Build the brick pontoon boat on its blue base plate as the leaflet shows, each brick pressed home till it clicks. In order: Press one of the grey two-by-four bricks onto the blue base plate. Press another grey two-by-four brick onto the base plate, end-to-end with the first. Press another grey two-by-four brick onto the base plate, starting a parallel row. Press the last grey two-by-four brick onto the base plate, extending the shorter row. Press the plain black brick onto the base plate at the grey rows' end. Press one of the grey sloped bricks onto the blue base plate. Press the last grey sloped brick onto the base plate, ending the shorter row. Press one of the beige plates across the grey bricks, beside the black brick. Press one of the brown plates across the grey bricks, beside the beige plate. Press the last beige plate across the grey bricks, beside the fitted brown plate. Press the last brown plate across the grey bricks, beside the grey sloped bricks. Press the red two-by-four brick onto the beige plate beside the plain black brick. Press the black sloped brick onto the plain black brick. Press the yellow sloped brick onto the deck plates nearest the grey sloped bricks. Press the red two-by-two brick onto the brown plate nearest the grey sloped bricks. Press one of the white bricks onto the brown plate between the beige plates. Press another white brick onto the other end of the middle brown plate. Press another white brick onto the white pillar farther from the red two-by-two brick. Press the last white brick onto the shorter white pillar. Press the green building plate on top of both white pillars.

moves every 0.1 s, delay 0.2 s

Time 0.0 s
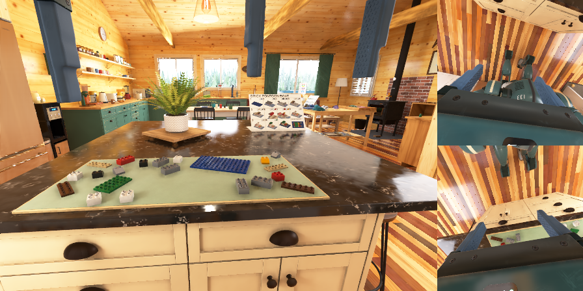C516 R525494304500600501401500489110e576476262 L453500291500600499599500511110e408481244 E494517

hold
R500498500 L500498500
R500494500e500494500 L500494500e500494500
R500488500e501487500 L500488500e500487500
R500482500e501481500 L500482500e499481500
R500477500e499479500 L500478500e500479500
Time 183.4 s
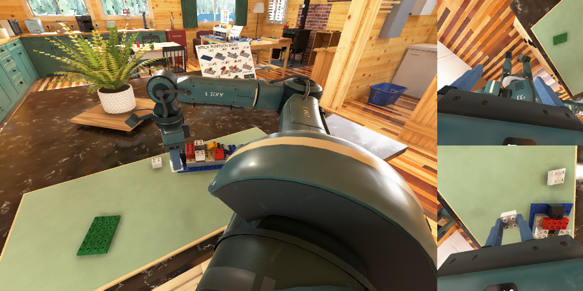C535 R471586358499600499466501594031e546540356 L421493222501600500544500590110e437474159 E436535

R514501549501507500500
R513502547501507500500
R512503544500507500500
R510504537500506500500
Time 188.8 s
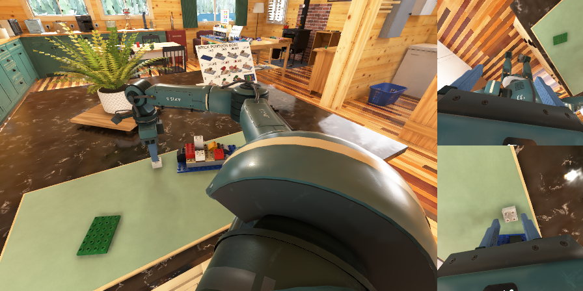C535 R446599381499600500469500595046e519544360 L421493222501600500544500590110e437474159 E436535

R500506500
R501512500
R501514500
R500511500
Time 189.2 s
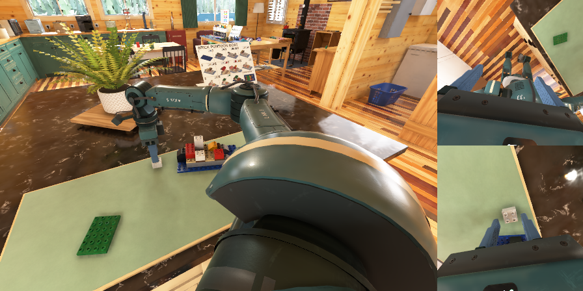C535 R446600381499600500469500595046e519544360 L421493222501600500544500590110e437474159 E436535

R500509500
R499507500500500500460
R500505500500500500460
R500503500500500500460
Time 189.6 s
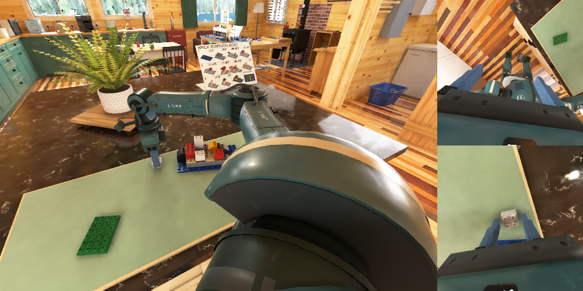C535 R446605381499600500470500595046e519546360 L421493222501600500544500590110e437474159 E436535

R500502500
hold
hold
R500500500500500500463
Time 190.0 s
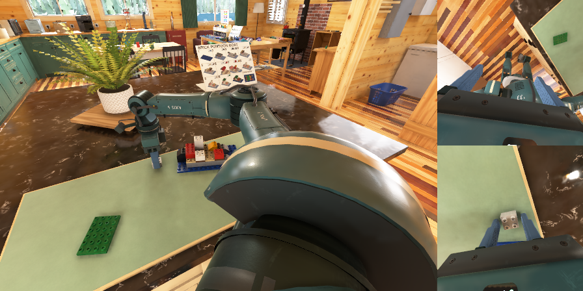C535 R446606381499600500470500595042e518546360 L421493222501600500544500590110e437474159 E436535

hold
hold
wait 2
R500492500
R501483500500501500500
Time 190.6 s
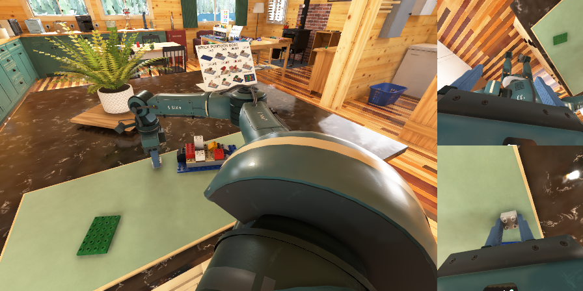C535 R446606381499600500470500595031e518546360 L421493222501600500544500590110e437474159 E436535

R506472500500503500500
R511465500500504500500
R522466500500504500500
R533471500500504500500
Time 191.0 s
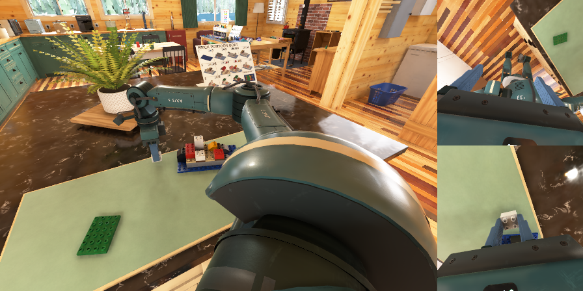C535 R448598381499600500472500596031e520544360 L421493222501600500544500590110e437474159 E436535

R543481500499505500500
R548491500499505500500
R549498500500505499500
R546501500500504499500
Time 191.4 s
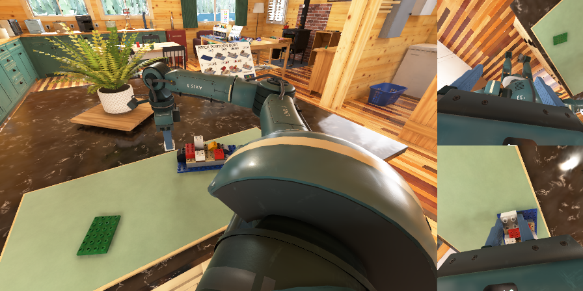C535 R463587381499600500478500598031e532541359 L421493222501600500544500590110e437474159 E436535

R539504500499503499500
R530506500499503500500
R517508500
R508509500
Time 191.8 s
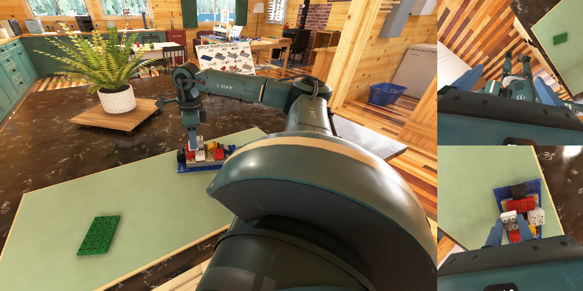C535 R481588381499600499484500599031e550540355 L421493222501600500544500590110e437474159 E436535

R502506500
R500503500
hold
hold
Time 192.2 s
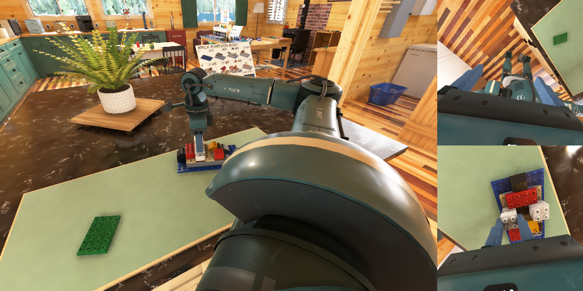C535 R484591381499600499485501599031e554539353 L421493222501600500544500590110e437474159 E436535

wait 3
R500502501
R500504501
R501505500
R501505500
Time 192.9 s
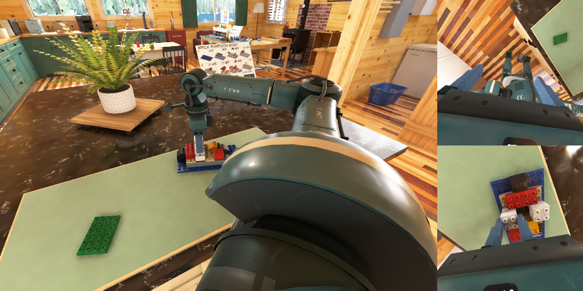C535 R484592381499600499485501599031e554539353 L421493222501600500544500590110e437474159 E436535

R500503500
R499501500
hold
R500502499
R500505499
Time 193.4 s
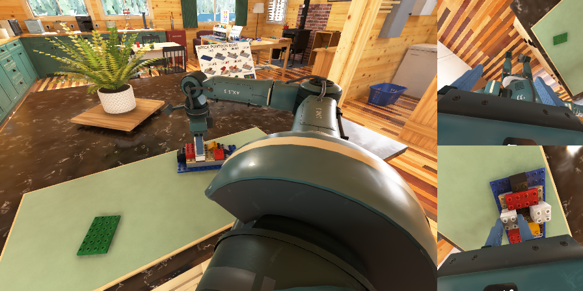C535 R484593381499600499485501599031e554539353 L421493222501600500544500590110e437474159 E436535

R500509500
R500512500
R500513500
R500513500
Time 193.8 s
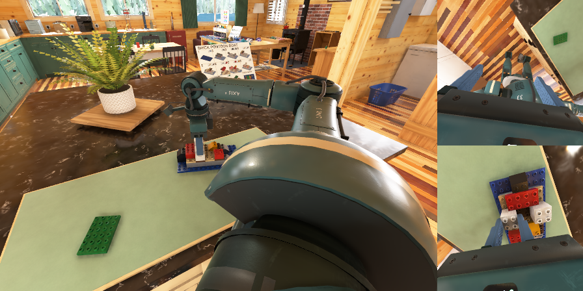C535 R484594381499600500485500599031e554539353 L421493222501600500544500590110e437474159 E436535

hold
hold
R500507500
R500502500499500499510
R500501500499500499509
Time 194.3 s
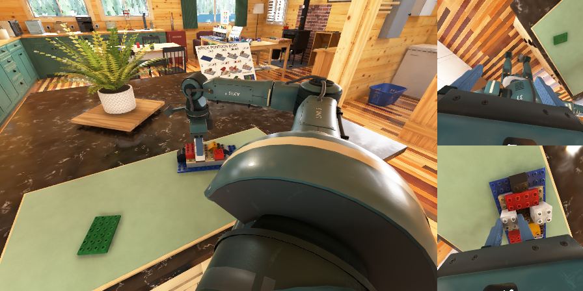C534 R484594382498600500485500599031e554539354 L421493222501600500544500590110e436474159 E436535

hold
R500499499500500500500
R500498499
R500492500
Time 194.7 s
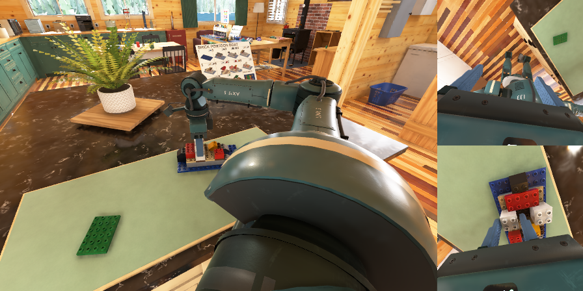C535 R484595381499600499485501599040e554539353 L421493222501600500544500590110e437474159 E436535

R499485500
R494485494
R487490486500500500540
R479493476500501500540
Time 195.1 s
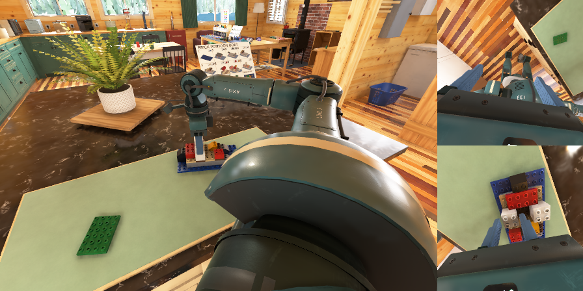C535 R484591381499600499485500599040e554539353 L421493222501600500544500590110e437474159 E436535

R472496468500501500540
R468498463500501500540
R466499460500501500540e473500509 Le500500500
R465499460500501500540
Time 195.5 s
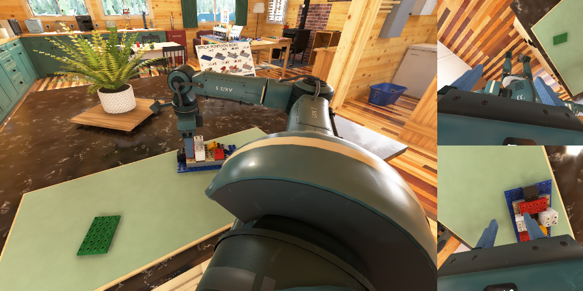C535 R476588372499600500486500599060e550540355 L421493222501600500544500590110e437474159 E436535

R465499460500501500532
R465501459
R465500460
R465500460499501501500
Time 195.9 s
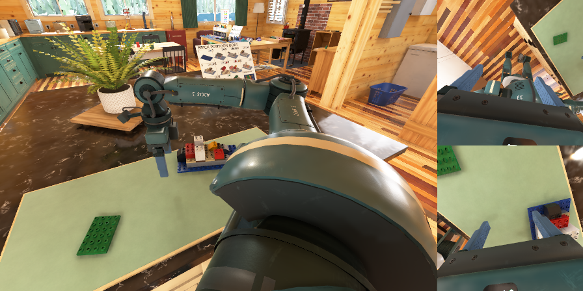C535 R461587354500600500488500599096e536540359 L421493222501600500544500590110e437474159 E436535

R466501460e457499501
R466503460500501500500e455498498
R466505460500501500500
R468509462
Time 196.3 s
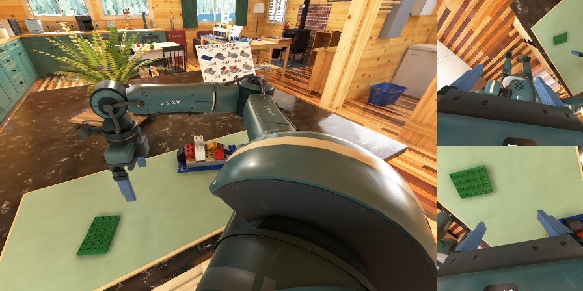C535 R447587337500600500489500599110e519540360 L421493222501600500544500590110e437474159 E436535

R470513465500501501500
R478518474
R485520482
R493518492
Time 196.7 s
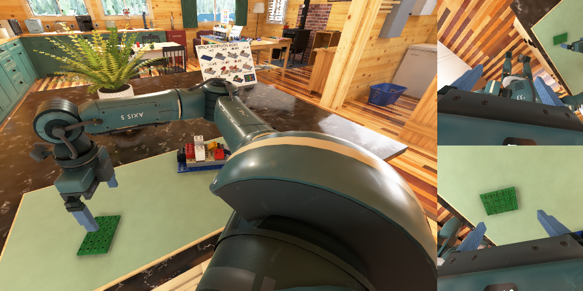C535 R433591321500600500490500600110e499542357 L421493222501600500544500590110e437474159 E436535

R497513497
R499507500
R500503500
hold
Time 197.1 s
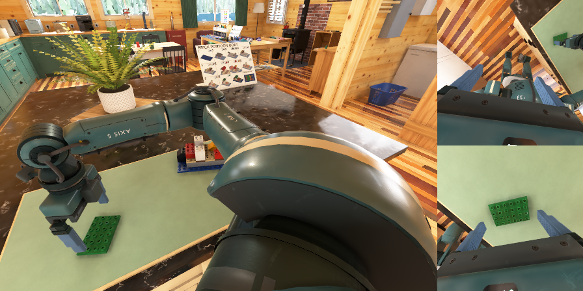C535 R429598316499600500491500600110e494545355 L421493222501600500544500590110e437474159 E436535

hold
hold
R500506500
R500512500
R500516500500501499500
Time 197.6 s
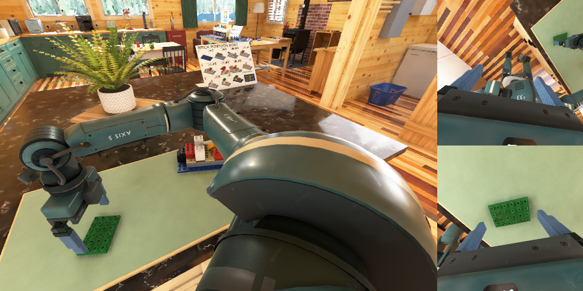C535 R429599316499600500491500600110e494545355 L421493222501600500544500590110e437474159 E436535

R500517500
R500515500500500500500
R500511500500500501460
R501507500500500500460
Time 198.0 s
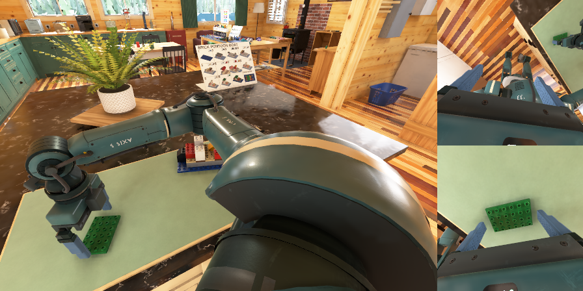C535 R429605316500600500492500600110e494548354 L421493222501600500544500590110e437474159 E436535

R500505500500500500460
R500502500500500500460
R500502500500500500490
R500502500500500500490
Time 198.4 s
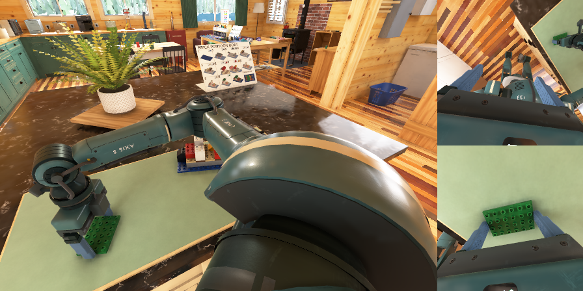C535 R429608316500600500491500600095e494549354 L421493222501600500544500590110e437474159 E436535

R500502500500500500490
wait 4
R500493501
R500483502
R503469505500499500500e506484504
R508461510e512481506
